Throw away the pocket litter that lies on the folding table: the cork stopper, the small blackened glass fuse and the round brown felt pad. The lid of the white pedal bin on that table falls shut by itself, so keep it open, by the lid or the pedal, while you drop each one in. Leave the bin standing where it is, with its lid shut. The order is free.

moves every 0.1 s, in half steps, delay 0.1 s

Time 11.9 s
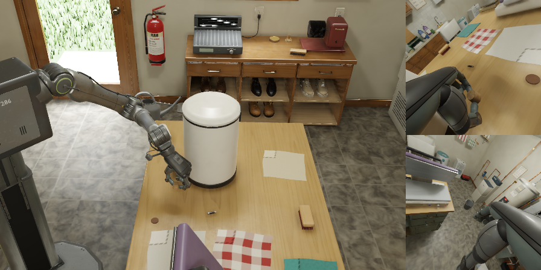C537 R331687366500600500570500429114t518487647i525624648m505625649r485625645l467623622e269701406 L472815581487599500410489541011t521464628i521424629m507448578r488450570l474451563e414771668

L403468516500460531500t500495498i501505498r499499498l500499498
L408474517501458533500t500494498m500499498r500499498
L413480522502456530500t500493497i501506497m500500498r500499498
L417484525502456530500l500500499
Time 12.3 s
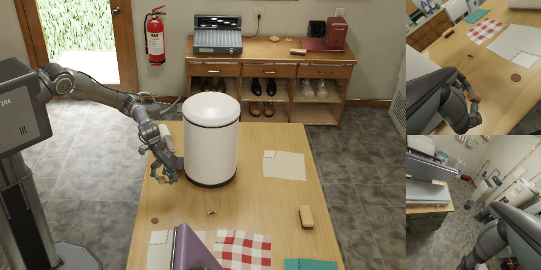C537 R330687366500600500570500429114t518487647i525624648m505625649r485625645l467623622e269701406 L456810583472596494406474520011t520464628i521424629m507446576r488449568l474450562e414769671

L424486528504456528500
L430488529504456528500t501493498i501507497
L437490529504456528500
L443492530504454528500
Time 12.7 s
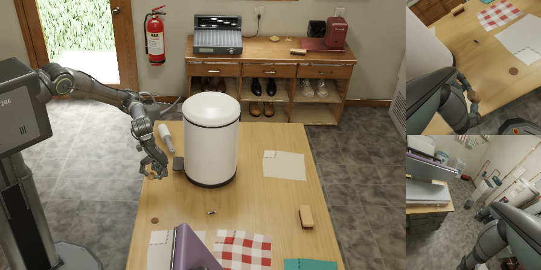C537 R330687366500600500570500429114t518487647i525624648m505625649r485625645l467623622e269701406 L444808587461591487408460497011t520464628i521424629m507447575r488449567l474450561e413767673

L449492529504454528500
L455494530503454526500
L461496528503456526500
L467498527503456526500
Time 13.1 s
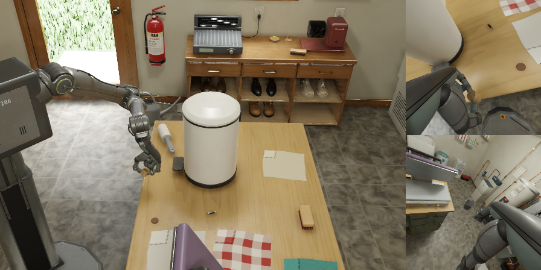C537 R330687366500600500570500429114t518487647i525624648m505625649r485625645l467623622e269701406 L436807591453585477419448474011t520464629i521424629m507447575r488449567l474450561e413763677

L471498526503456526500
L475498526503456526500
L477498525506456527500t501494497i501506497
L479498525506456527500t501495498i501505498
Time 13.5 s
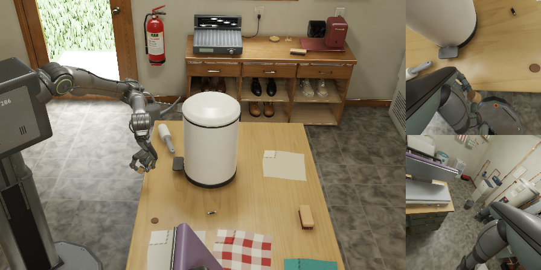C537 R330687366500600500570500429114t518487647i525624648m505625649r485625645l467623622e269701406 L431807594448578466436438455011t520464628i521424629m507447575r488449567l474450561e414758682

L480496524506456527500
L482496522505456525500t500496499i501504498l501500500
L484496522505456525500t500497499i501503499m500500502r500501501l501500501
L484496520506456527500r500501502
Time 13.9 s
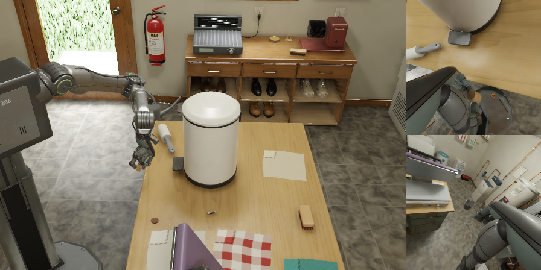C537 R330687366500600500570500429114t518487647i525624648m505625649r485625645l467623622e269701406 L428806597447572455459432439011t520464628i521424629m507447575r488449567l474450561e415752685

L486496519508456527500m500500503l501501502
L486496519508458527500
L486494519508458527500i500504498
L486494519508458527500t500496499m500500499r500500499l500500499
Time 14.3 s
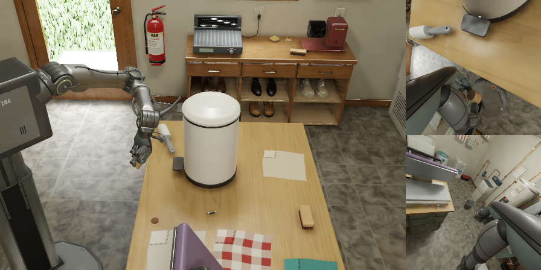C537 R330687366500600500570500429114t518487647i525624648m505625649r485625645l467623622e269701406 L426805600449566445486430430011t520464628i521424629m507447578r488450569l474451563e415746688

L485494517508458529500t500495498i500505497m500500498l500499499
L485492517510458529500t500494498i501506497r500499498l500499498
L483492516510460531500m500500498
L483492516510460531500t501493497i501507497
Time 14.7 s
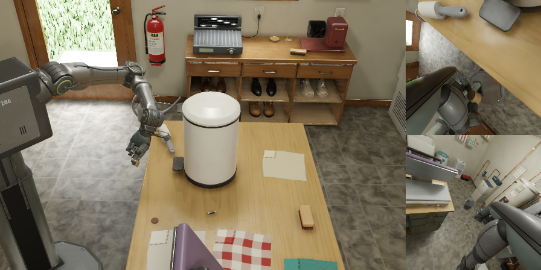C537 R330687366500600500570500429114t518487647i525624648m505625649r485625645l467623622e269701406 L424804602454561436514434426011t520464628i521424629m507447576r488449567l474450561e415741691

L483492516510460531500
L485492515510460531500
L485490515510462531500
L484490513511462533500
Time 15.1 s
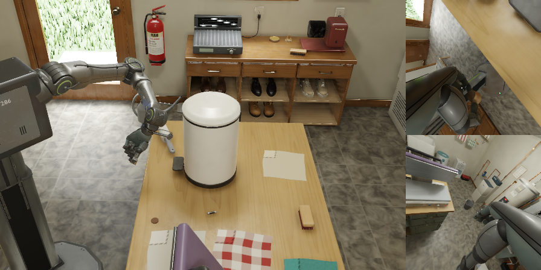C537 R330687366500600500570500429114t518487647i525624648m505625649r485625645l467623622e269701406 L422803604459558430541443429011t520464628i521424629m507447575r488449567l474450561e415737693

L484490511511462533500
L486490511511462533500
L488488511511462533500
L490488510511462533500
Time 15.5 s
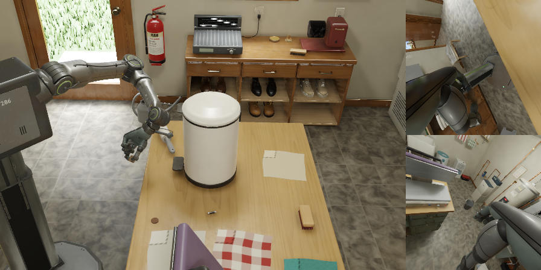C537 R330687366500600500570500429114t518487647i525624648m505625649r485625645l467623622e269701406 L420802605464556425565457437011t520464628i521424629m507447575r488449567l474450561e413734695

L490488510513464532500
L491486508513464534500
L493486507513464534500
L495486507513464534500
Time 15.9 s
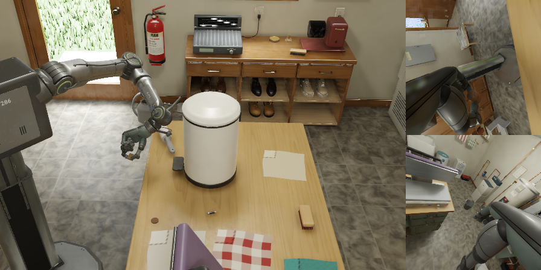C537 R330687366500600500570500429114t518487647i525624648m505625649r485625645l467623622e269701406 L419800606470555422583474450011t520464628i521424629m507447575r488449567l474450561e412732697

L497486507513464534500
L501488506513464534500
L503488505513464534500
L505486505513464534500
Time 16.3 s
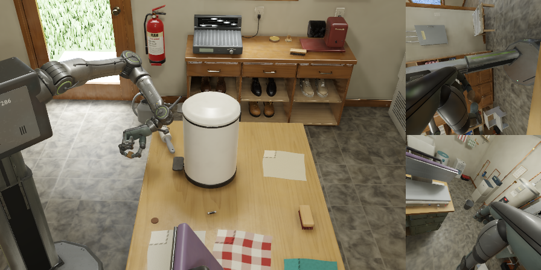C537 R330687366500600500570500429114t518487647i525624648m505625649r485625645l467623622e269701406 L419798607476556421594495467011t520464628i521424629m507447575r488449567l474450561e411731698

L505486505513466534500
L509486506513466536500
L511486506513466536500
L513486505513466536500
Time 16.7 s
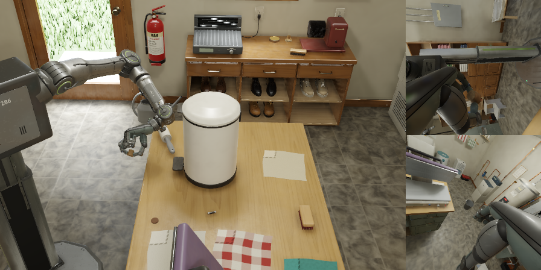C537 R330687366500600500570500429114t518487647i525624648m505625649r485625645l467623622e269701406 L421796608480558421598516486011t520464628i521424629m507447575r488449567l474450561e409730699

L515486503513468536500
L517486505513468536500
L519486504514468538500
L519486504514468538500
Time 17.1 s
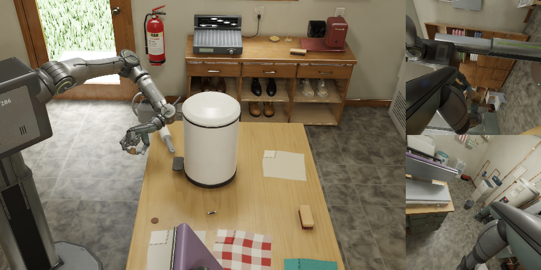C537 R330687366500600500570500429114t518487647i525624648m505625649r485625645l467623622e269701406 L424794609482561423593536506011t520464628i521424629m507447575r488449567l474450561e408730700

L521484504514470538500
L522484506513472536500
L515488505510480527500
L509494502505488515500
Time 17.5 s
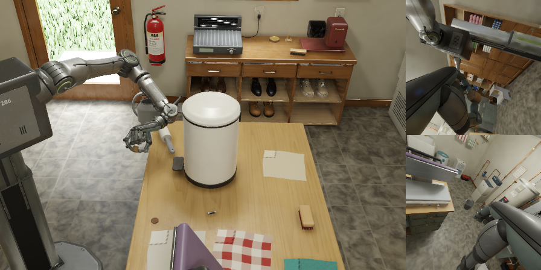C537 R331687366500600500570500429114t518487647i525624648m505625649r485625645l467623622e269701406 L427792609481563425581553524011t520464628i521424629m507447575r488449567l474450561e407730701

Lt501494498i501506497
L498498500t501497499i501504498
Li501503499m500500501r500500501l501500501
Lm500500502r500501502l501501502
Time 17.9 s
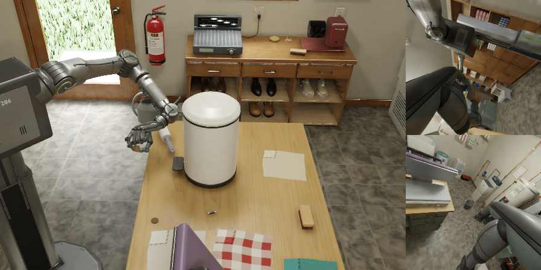C537 R331687366500600500570500429114t518487647i525624648m505625649r485625645l467623622e269701406 L428792609481563425578556528011t520465628i521424629m507447575r488449567l474450561e407731701

Li500503499m500500503
L498496500500498502500
L507492503505492513500
L517486505507484525500
